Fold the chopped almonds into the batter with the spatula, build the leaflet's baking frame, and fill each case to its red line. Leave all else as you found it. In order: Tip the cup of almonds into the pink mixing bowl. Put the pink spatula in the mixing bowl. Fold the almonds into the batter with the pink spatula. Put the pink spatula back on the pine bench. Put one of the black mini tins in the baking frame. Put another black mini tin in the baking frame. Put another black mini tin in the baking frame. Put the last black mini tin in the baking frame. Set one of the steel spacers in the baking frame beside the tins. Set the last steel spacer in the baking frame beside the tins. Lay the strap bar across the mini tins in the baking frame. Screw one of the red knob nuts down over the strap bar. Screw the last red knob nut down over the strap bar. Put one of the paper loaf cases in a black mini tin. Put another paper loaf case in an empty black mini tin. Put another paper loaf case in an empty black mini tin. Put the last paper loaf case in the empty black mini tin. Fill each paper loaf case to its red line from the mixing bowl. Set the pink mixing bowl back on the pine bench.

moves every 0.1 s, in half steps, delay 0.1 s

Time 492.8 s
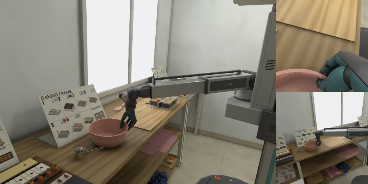C514 R478625518444579475558559557000t515546621i522560622m504562622r488558618l473562608e517567519

hold
hold
hold
hold
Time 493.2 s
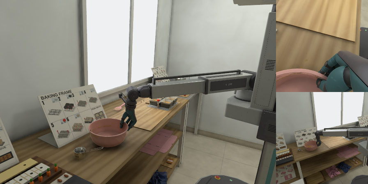C514 R478625518444579475558559557000t515546621i522560622m504562622r488558618l473562608e517567519

hold
hold
hold
hold
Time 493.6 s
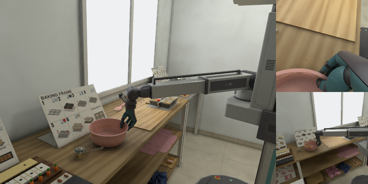C514 R478625518444579474557559557000t515546621i522560622m504562622r488558618l473562608e517567519

hold
hold
hold
hold
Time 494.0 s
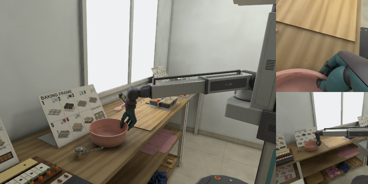C514 R478625518444579475558559557000t515546621i522560622m504562622r488558618l473562608e517567519

hold
hold
hold
hold
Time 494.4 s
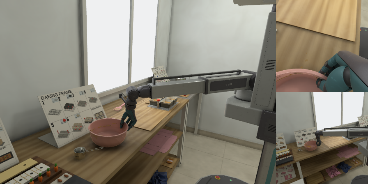C514 R478625518444579475558559557000t515546621i522560622m504562622r488558618l473562608e517567519

Rt503526484m501492497
hold
hold
hold
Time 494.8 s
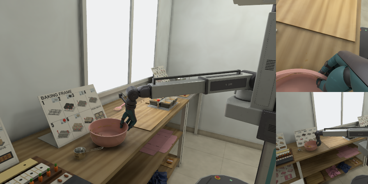C514 R478625518444579475558559557000t516546621i522560622m505562622r488558618l473562608e517567519

hold
hold
hold
hold
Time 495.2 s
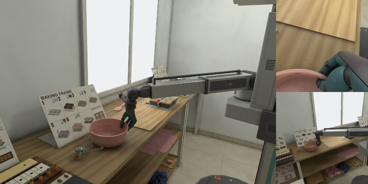C514 R478625518444579475558559557000t516546621i522560622m505562622r488558618l473562608e517567519

hold
hold
hold
hold
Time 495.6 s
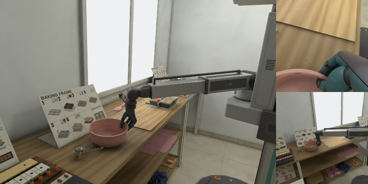C514 R478625518444579475558559557000t516546621i522560622m505562622r488558618l473562608e517567519

hold
R499502503496496502500
R497508503496492502500
R498512505496490502500t504526484i498484494
